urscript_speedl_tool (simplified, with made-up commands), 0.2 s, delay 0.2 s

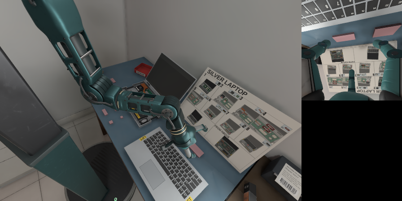R 222 534 293, 58 76 30, 0 -37 93, 120, tips 0 -68 153, 59 34 153, -59 34 153. Base. Camera 1419, 6 72 69, 100 -8 0

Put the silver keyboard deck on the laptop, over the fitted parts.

speedl(in_tool([0.098, -0.154, -0.065, 0.32, 0.99, -1.01]), a=5)
rq_move(48)
set_thumb([0.000, 0.000, 0.000])
set_index([0.000, 0.000, 0.000])
set_middle([0.000, 0.000, 0.000])
set_base([0.000, 0.000, 0.00])
